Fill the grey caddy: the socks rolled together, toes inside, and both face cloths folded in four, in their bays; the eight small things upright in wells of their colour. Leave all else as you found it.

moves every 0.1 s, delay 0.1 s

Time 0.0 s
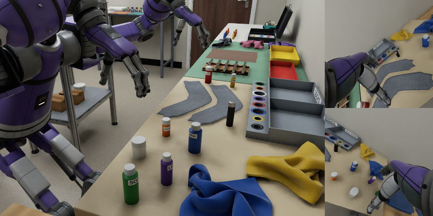C526 R475550394500600500589500455096t515488623i521606624m504606625r487607622e404523351 L524550497500600500411500545096t515512623i521394624m504394625r488393622e476547562

hold
B501501501
B503505502
B507510504
B511514506
B514518509
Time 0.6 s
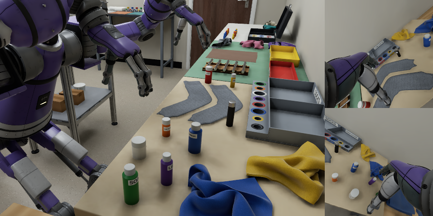C526 R479550396500600500590500455096t515488623i521606624m504606625r487607622e410523354 L526550500500600500410500545096t515512623i521394624m504394625r488393622e479547565

B516522511
B519527512
B521530513
B523532515
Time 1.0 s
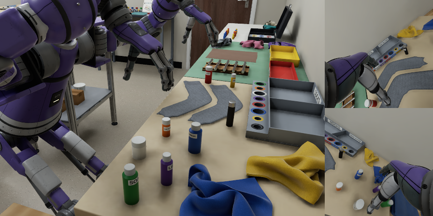C526 R493550405500600500591500458096t515488623i521606624m504606625r487607622e427523361 L537550511500600500409500542096t515512623i521394624m504394625r488393622e488547575

B524534516
B525535516
B526536517
B527537518
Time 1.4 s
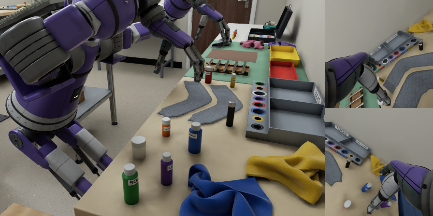C526 R513550420500600500593500463096t515488623i521606624m504606625r487607622e449523373 L551550527500600500407500537096t515512623i521394624m504394625r488393622e500547590

B526536517
B526536516
B525535516
B524533515
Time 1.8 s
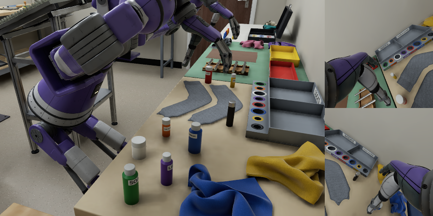C526 R533550436500600500595500468096t515488623i521606624m504606625r487607622e472523386 L566550546500600500405500532096t515512623i521394624m504394625r488393622e511547605

B522530514
B519527513
B516524511
B514520509
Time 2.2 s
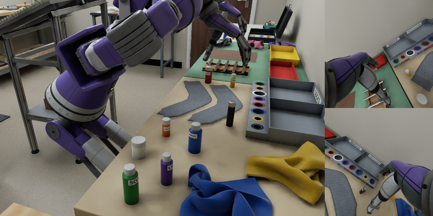C526 R549550450500600500596500472096t515488623i521606624m504606625r487607622e488523397 L577550561500600500404500528096t515512623i521394624m504394625r488393622e519547617

B511515507
B508510505
B505505503
hold
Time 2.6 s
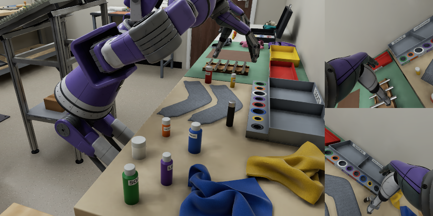C526 R556550457500600500596500474096t515488623i521606624m504606625r487607622e495523401 L582550568500600500404500526096t515512623i521394624m504394625r488393622e522547622

hold
hold
hold
hold
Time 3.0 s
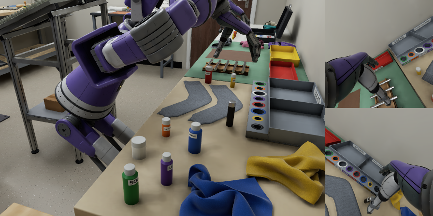C526 R556550457500600500597500474096t515488623i521606624m504606625r487607622e495523401 L582550568500600500403500526096t515512623i521394624m504394625r488393622e522547622

hold
Ri501500500r500495501
Rm501500500r500472499
Ri502500500m502500500r501440477
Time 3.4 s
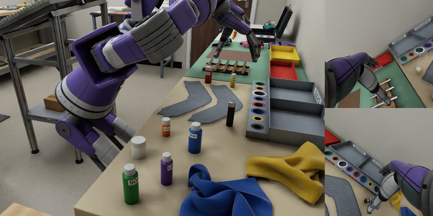C526 R556550457500600500597500474096t515488623i522605624m504606625r487603622e495523401 L582550568500600500403500526096t515512623i521394624m504394625r488393622e522547622

Rr502443452
Rr506470453
Rr502494470
hold
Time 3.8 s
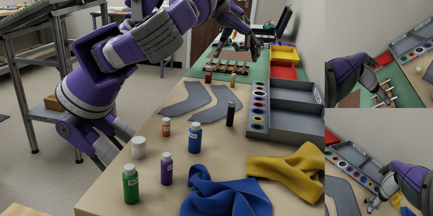C526 R556550457500600500597500474096t515488623i523606624m506606625r490540571e495523401 L582550568500600500403500526096t515512623i521394624m504394625r488393622e522547622

Rr500500495
R500502499t500504501i500493501m500496500
R500507497500499500500t500510501i500487501m500490500
R499514493500498500500t500511501i501486500m500488500
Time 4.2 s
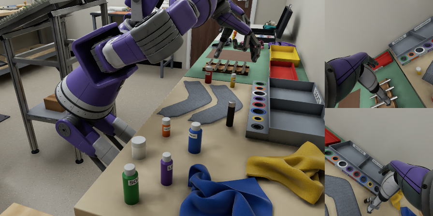C526 R556551456500600500597500474092t515493624i523597626m506602625r490540566e495524400 L582550568500600500403500526096t515512623i521394624m504394625r488393622e522547622

R499522489500496500500t500513500i501489500m500488500
R499529486500495500500t500512500i500488500m500488500
R499536483500495500500t500512500i500494500m500488500
R499538482500495500500t500506500i500495500m501490500
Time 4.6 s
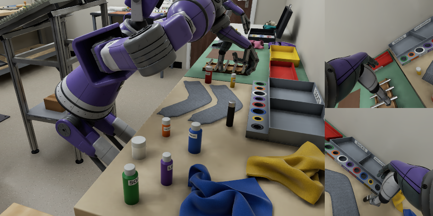C526 R556561452500600500598500480064t515507624i524584625m506587625r490540566e491530396 L582550568500600500403500526096t515512623i521394624m504394625r488393622e522547622

R498533484500495500500t500504500i500497500m501495500
R499524488500496500500t500501500i500499500m500499500
R499517492500497500500t500510499i499495499m500496499r500500498
R500510496t500503500i500499500m500499500r500500499
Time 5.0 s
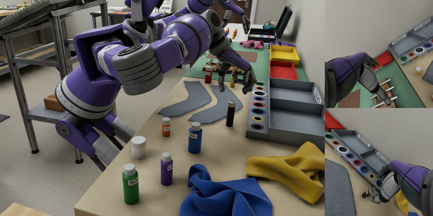C526 R555575445500600500599500487051t515514624i524580625m506580625r490540566e484540390 L582550568500600500403500526096t515512623i521394624m504394625r488393622e522547622

R500504498t500507500i500496500m500496500
Rt500497500i500501500m500501500r500500501
Ri500501500m500501500
hold
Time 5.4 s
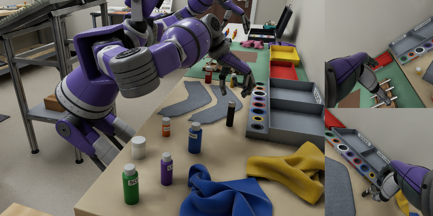C526 R555576444500600500599500487048t515515624i523578625m506579625r490540566e483541390 L582550568500600500403500526096t515512623i521394624m504394625r488393622e522547622

hold
hold
R500502500t500504500i500496500m500496500
R500505500t500509500r500500499
R500508500t500502500i500499500m500499500r500499500
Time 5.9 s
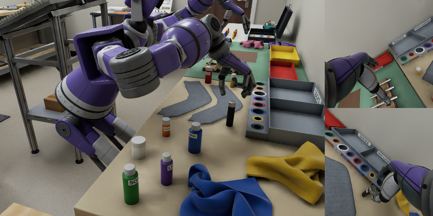C526 R555576445500600500599500487046t515516624i524577625m506577625r490540566e483541390 L582550568500600500403500526096t515512623i521394624m504394625r488393622e522547622

R500511501t500505500i500497500m500497500r500500499e497501498
R500513501t500499500i500499500m500499500r500500501
R500514501t500499500
R500513500i500501500m500501500
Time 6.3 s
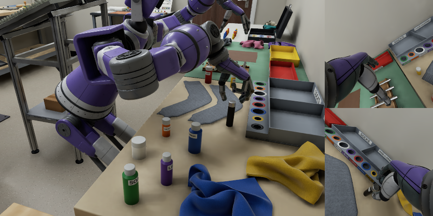C526 R555582445500600500599500487040t515519624i523575625m506574625r490540566e483542390 L582550568500600500403500526096t515512623i521394624m504394625r488393622e522547622

R500511500
R500508500
R500505501
hold
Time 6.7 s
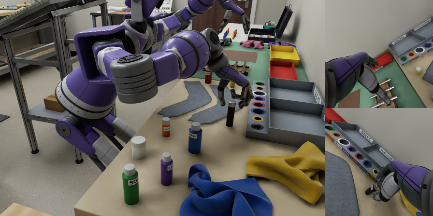C526 R555586445500600500599500487042t515518624i524575625m506575625r490540567e483544389 L582550568500600500403500526096t515512623i521394624m504394625r488393622e522547622

hold
R500500500
hold
Rt500502500i500498500m500497500
Rt500505500i500496500m500495500
Ri500496500m500495500
Rt500504500i500496500m500495500
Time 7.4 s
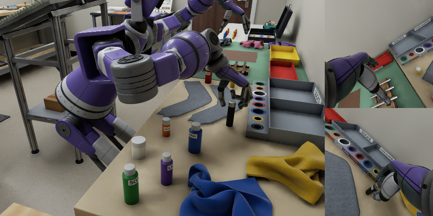C526 R555586445500600500599500487038t515520624i523573625m506573625r490540567e483544389 L582550568500600500403500526096t515512623i521394624m504394625r488393622e522547622

Rt500503500i500496500m500495500
Rt500503500i500496500m500495500
Rt500503500i500496500m500495500
Rt500503500i500496500m500495500
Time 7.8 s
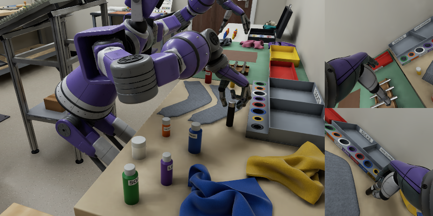C526 R555586445500600500599500487026t515525624i523567625m506565625r490540567e483544389 L582550568500600500403500526096t515512623i521394624m504394625r488393622e522547622

Rt500504500i500496500m500495500
Rt500504500i500496500m500495500
Rt500499500i500496500m500499500
Ri500496500m500500499
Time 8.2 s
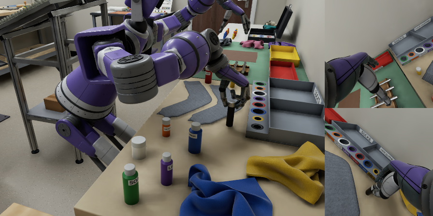C526 R555586445500600500599500487019t515528624i524563625m507561626r490540567e483544389 L582550568500600500403500526096t515512623i521394624m504394625r488393622e522547622

Ri500495500
Ri500495500
Rt500502500i500499500
Rt500507499i500499499m500498500r500500499
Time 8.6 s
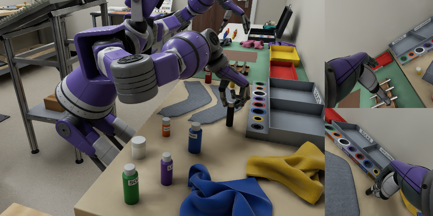C526 R555586445500600500599500487019t515526624i524558626m506561625r490540567e483544389 L582550568500600500403500526096t515512623i521394624m504394625r488393622e522547622

Rt500509498m500497499r500500497
Rt501507499i499497499
Rt501507499i499496499r500500497
Rt501508498i499495498m499496498r500500497
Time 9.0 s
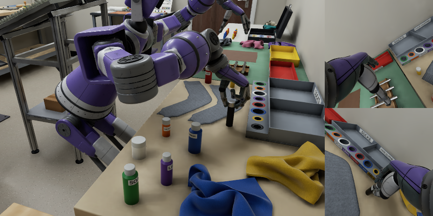C526 R555586445500600500599500487017t515528624i524559625m507561625r490540564e483544389 L582550568500600500403500526096t515512623i521394624m504394625r488393622e522547622

Rt501509497r500500497
R500499500t501510497i499494498m500494498r500500497
R500495500t501510498r500500497
R500490500
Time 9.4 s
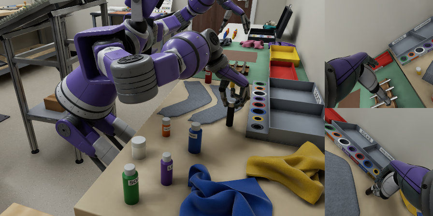C526 R555586445500600500599500487016t515529624i524559625m506560625r490540560e483544389 L582550568500600500403500526096t515512623i521394624m504394625r488393622e522547622

R500484500r500501498
R501478499
R508477494500501500500t501512497i499494498r500501498
R515480489500503500500t501514496i499493498m499494498r500501499
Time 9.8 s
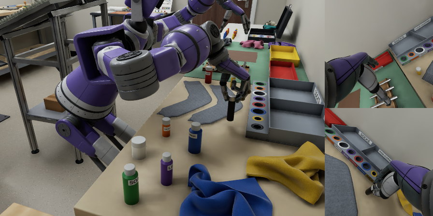C526 R556578444500600500599500487016t515528624i524558625m507560625r490541557e483541390 L582550568500600500403500526096t515512623i521394624m504394625r488393622e522547622

R522488484500505500500t501515496
R526495482500505499500m499493497r499501499
R527500481500505499500e508498504
R526501482500506500500i498492497
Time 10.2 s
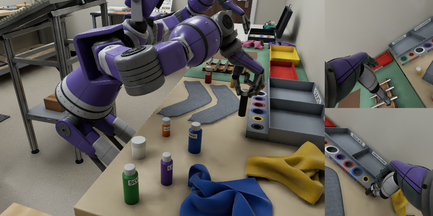C526 R566574437500600500598500481015t515529624i524558625m506560625r490543556e487540392 L582550568500600500403500526096t515512623i521394624m504394625r488393622e522547622

R520505486500505500500
R514510490
R507510494500501499500
R502508498
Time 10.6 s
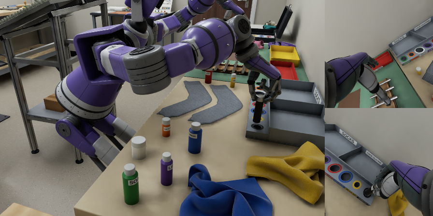C526 R574576432500600500597500475015t515529624i524558625m506560625r489543556e490540393 L582550568500600500403500526096t515512623i521394624m504394625r488393622e522547622

hold
hold
hold
R500501500
R500502500499500501500
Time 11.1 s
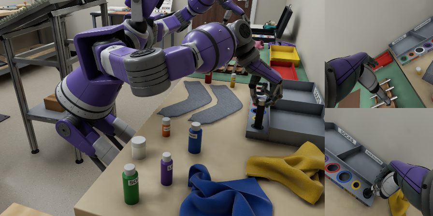C526 R574578432500600500597500475015t515529624i524558625m506560625r489543556e490541393 L582550568500600500403500526096t515512623i521394624m504394625r488393622e522547622

R500503500
R501503501500500501500
R500504501500500501500
R500504500
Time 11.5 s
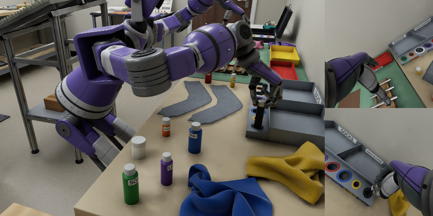C526 R574579432499600500597501475015t515529624i524558625m506560625r489543556e490542393 L582550568500600500403500526096t515512623i521394624m504394625r488393622e522547622

R500504500
R500504500
R500504500
R500504500
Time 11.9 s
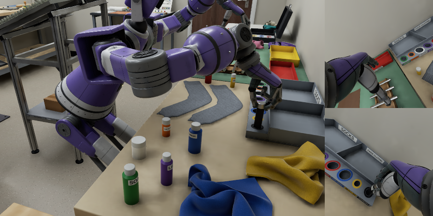C526 R574581432499600500597501475015t515529624i524558625m506560625r489543556e491543393 L582550568500600500403500526096t515512623i521394624m504394625r488393622e522547622

R500504500
R500504500
R500504500
R500504500
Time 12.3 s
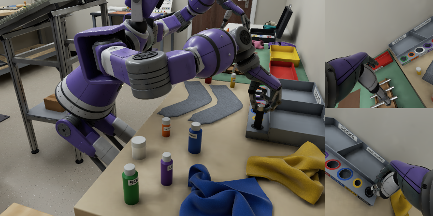C526 R574583432499600500597501475015t515529624i524558625m506560625r489543556e490543393 L582550568500600500403500526096t515512623i521394624m504394625r488393622e522547622

R500505500
R500505500
R500504500
hold
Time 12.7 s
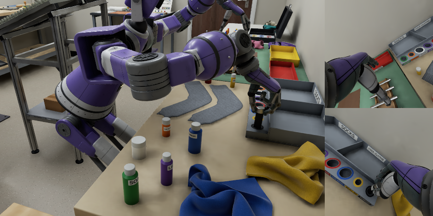C526 R574585432499600500597501475015t515529624i524558625m506560625r489543556e490544393 L582550568500600500403500526096t515512623i521394624m504394625r488393622e522547622

R500500499
hold
R500500500
hold
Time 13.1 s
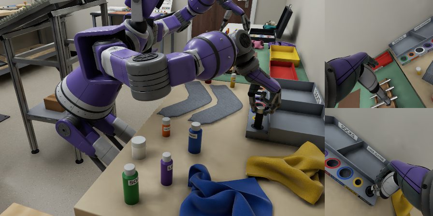C526 R574585432499600500597501475015t515529624i524558625m506560625r489543556e490544393 L582550568500600500403500526096t515512623i521394624m504394625r488393622e522547622

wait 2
Rt501507499i499496499m500496499
R500500499t500499500i500499500m500499500
Ri500501500m500501500
Rt500499500i500502500m500502500
